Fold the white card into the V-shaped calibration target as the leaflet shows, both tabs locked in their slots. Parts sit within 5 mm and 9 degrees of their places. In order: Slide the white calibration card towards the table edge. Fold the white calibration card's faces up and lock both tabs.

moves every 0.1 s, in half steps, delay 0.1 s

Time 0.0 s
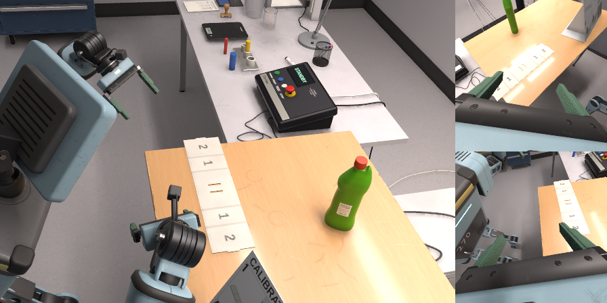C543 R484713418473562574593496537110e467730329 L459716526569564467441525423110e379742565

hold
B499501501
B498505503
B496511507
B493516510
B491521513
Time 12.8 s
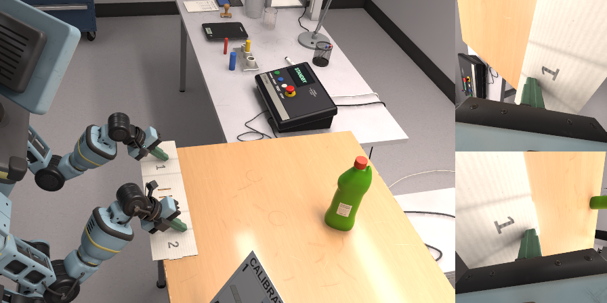C543 R495786471566573518571432519000e412796426 L473787545566573518429568481000e379797529

L492510498
R496510500 L495510498
hold
hold
R500494500 L500492500
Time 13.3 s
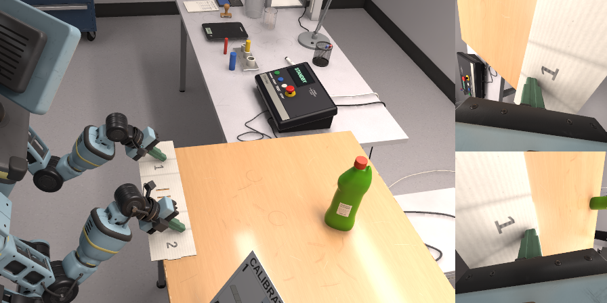C543 R494787471566573518571432520000e411797425 L471787544566573518430568480000e378798528

R500478500499500503512e517490502 L498476501501498502512e517492507
R487460493498506492500 L488460502508494494500
R471456484496512480526 L470458503513490486534
R461466478495516473500 L459466504516486480500
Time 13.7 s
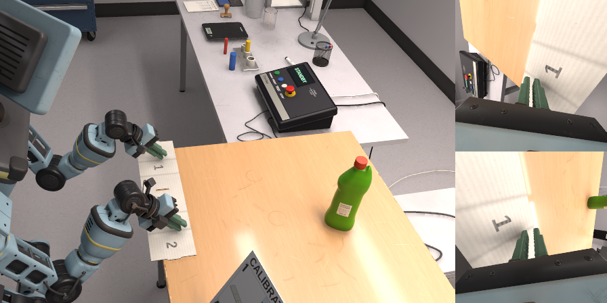C543 R493782470567572517570431519012e413796425 L470782545566572521431569480012e379797529

R460476476496518471500 L456476507519484476500
R458488472495518469500 L455488508521484475500
R456494469495520469500e446524458 L453494509521484475500
R454500470495520469500e444520455 L450500508520484474500
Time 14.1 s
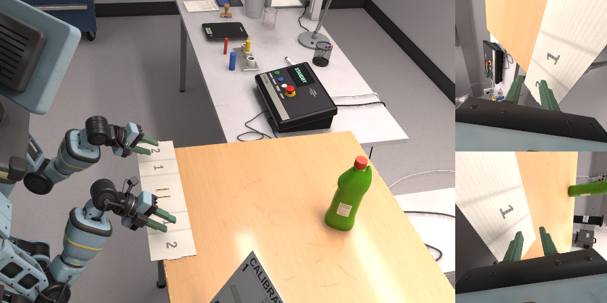C543 R484776465582557505556418514033e404801421 L461777546573557538445582483034e368802528

R454506470495520469500e439518458 L450504508520484474500e413520515
R456512469495520469500e436516457 L453512509519484476500e413516515
R459516470495520469500e439512458 L456516510519484476500e416510513
R463520472495520469500e443506460 L459520508521484475500e420504511
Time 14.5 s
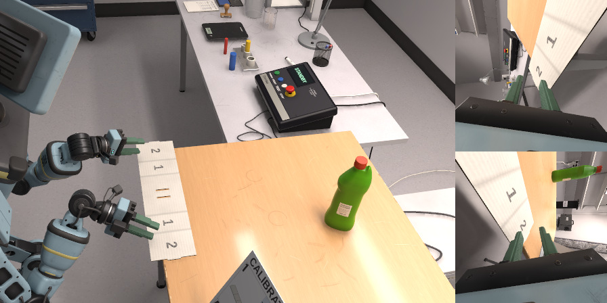C543 R475777459592538492539409510033e391805411 L451777548577538552462592489034e349806531

R466526475493520470500e450502466 L464524508521484475500e429500511
R474528477493520470500e463500472 L472528508521484475500e445498511
R481530481495520469500e474500480 L480532509521484475500e464498513
R491530487496518471500 L489530508517486477500
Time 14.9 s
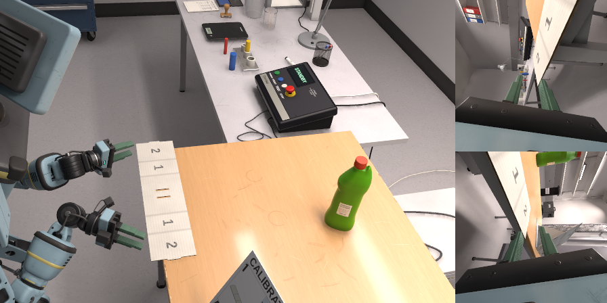C543 R467782453596513475516402511033e381806403 L442782550574512566482598502034e334806533

R499526494494514476500 L497526506515488481500
R503520496496510484500 L500520504511490487500
R504514498499508489500 L504512503507494492500
R502508499 L503506501
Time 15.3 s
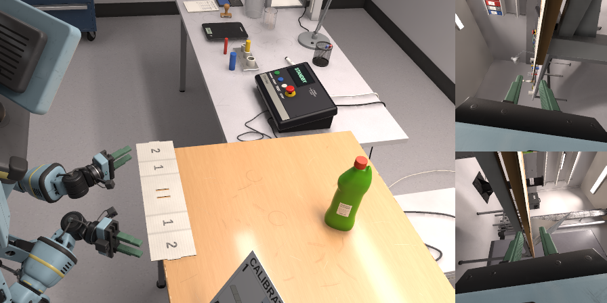C543 R466788451594494465499401513033e379806403 L441788551568494573495599512034e332806535

L501502502501498497500
R500500500500500500500
L500500500500500500500
R505500502 L504502500500500500497
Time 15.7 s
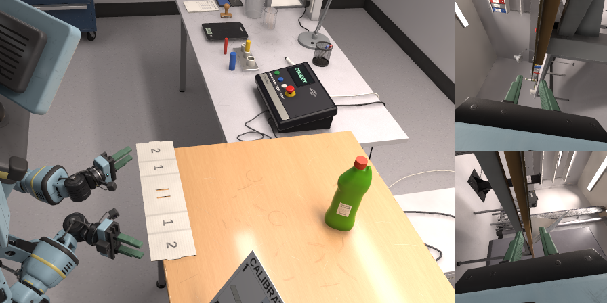C543 R466789451593492463497401513033e379806403 L441789551567491574497599514034e333806536

R531500506 L529502507
R554500512500500500484 L555500514498500501487
R551496511 L552496513
R531494506500500500475 L532492508501500502481
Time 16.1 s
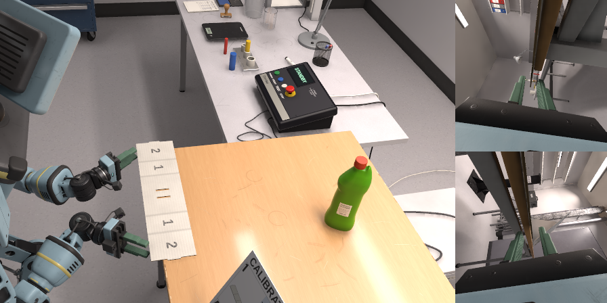C543 R472789452593492463497401513025e383806406 L447789552567492574497599513019e338807535

R513492502 L513490502
R503492501 L503492501
hold
R502502499
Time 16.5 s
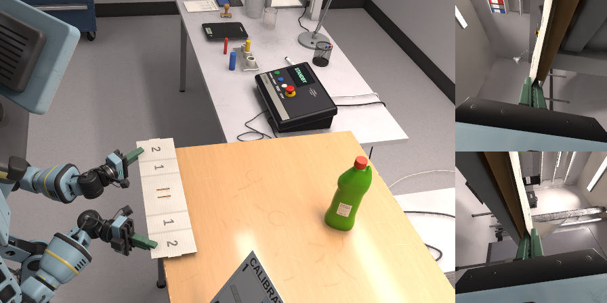C543 R476787453593492463496401513002e386806408 L451787553567492574497599514002e342807535

L500502500500500500500
hold
L500500500
Le505500522
Le512500539
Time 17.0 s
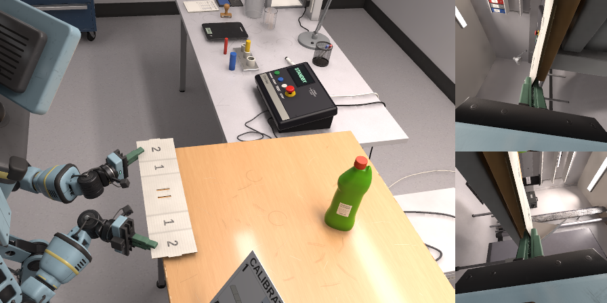C543 R476787453593492463496401513002e386806408 L451787553567492574497599513002e342807535

R500502500 Le514498543
R500494500491500500500 L500492500508500502500
R501484502483500498500e513496491 L502482499516500505500e502500508
R499472503474500494500 L503470496526500506500
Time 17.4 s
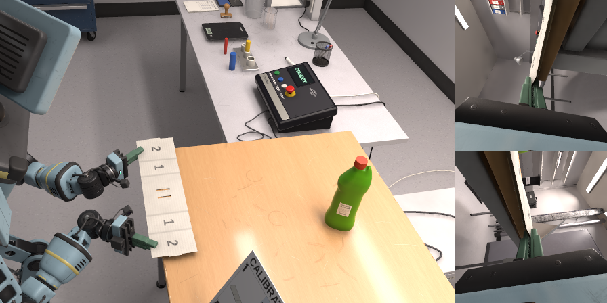C543 R476786453593490464496401517002e386805408 L451786553567490574496598517002e345807542

R499462507467500493500 L502462492533500507500
R497460511462500493500 L502460490538500507500
R496460514461500491500 L504460486538500507500
R496460518463500490500 L504460482538500507500
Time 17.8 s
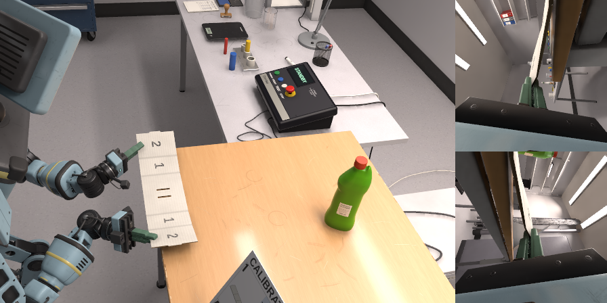C543 R476778455592476467491409540002e390805405 L452778552568476570490591540002e346806544

R496462522464498492500 L504460478538500507500
R495464525462498493500 L505464475537500510500
R494466526461500491500e523492488 L506464474537500510500
R493466529463500490500 L506466469538502507500
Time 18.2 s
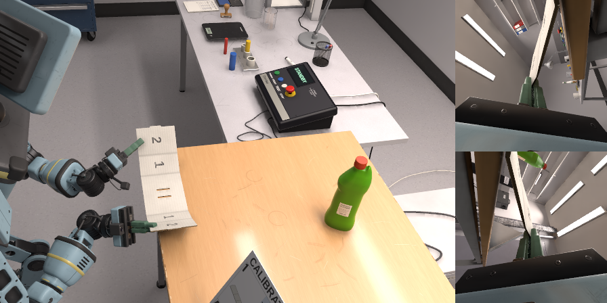C543 R475770459590462476485425564002e393803403 L453770547570463561484575564002e347806548

R492468532464500492500 L507470467538502507500
R493472533462500493500 L509472466536500508500
R492476536462498493500 L508474464536500508500
R492480536462498493500 L508478464538502507500
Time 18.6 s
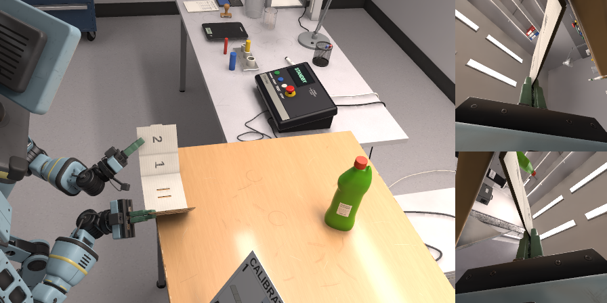C543 R473763466586451488481447582002e398802401 L454763540573452549480554582002e349805552

R493482538462500493500 L508480464538502507500
R492486536463500495500 L509484466536500508500
R493490533463500495500 L509488466536500508500
R495492532462498493500 L508490468536500508500
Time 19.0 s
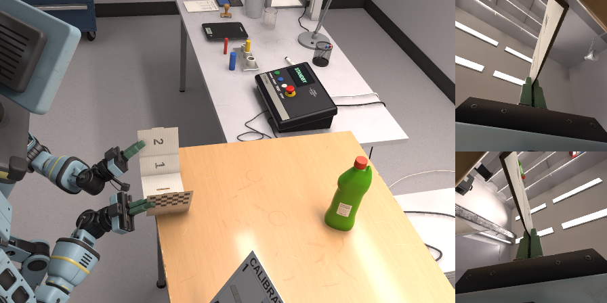C543 R471759473583444503478473594002e401801400 L456759533576445534477527593002e351804555

R494494531462498493500 L506492469539502509500
R494498528462500493500 L506496472539502509500
R495500525462500493500e515488481 L506498474536500508500
R496502522460500494500e516486475 L507500478536500508500
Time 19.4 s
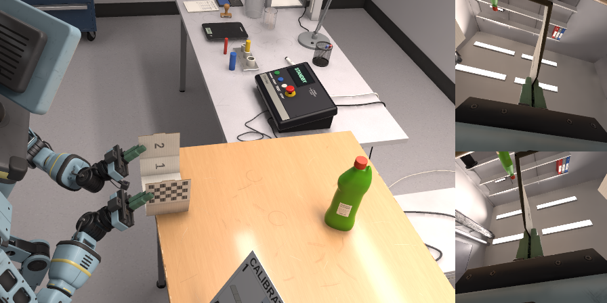C543 R470758480579442519477501597002e403799397 L458758526580443519477499597002e351803559

R498504517460500494500 L505502484539500509500
R498508513460500494500 L502504487539502509500
R499510512462500493500 L502506490539502509500
R499510512462502493500 L502508490539500509500
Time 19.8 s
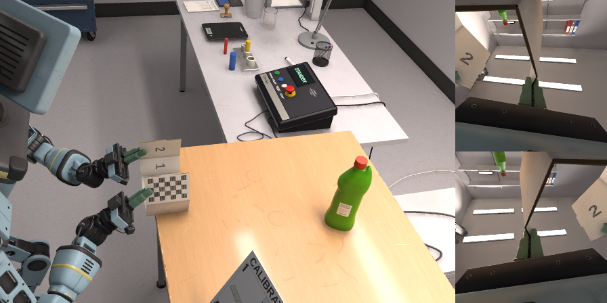C543 R469758484575444535478529593002e406796391 L459759523584445503478471593002e350801564

R501512511461502496500 L502508490539500509500
R500514509460502494500 L502510490539500509500
R499514507460500494500 L502512490539500509500
R500516509463500495500 L502514492539500509500
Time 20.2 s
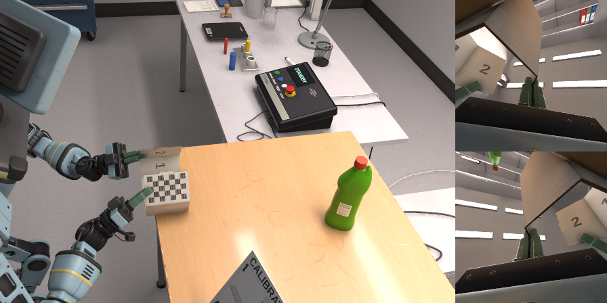C543 R468760486572451550481555581002e408793385 L459761520587452488481445581002e348800569

R499516507462502493500e514482475 L501516493539502509500
R501518506462502493500 L502516495537500510500e491492521
R500520504462500493500 L502518495537500510500
R500520504462500493500 L500518496539500509500
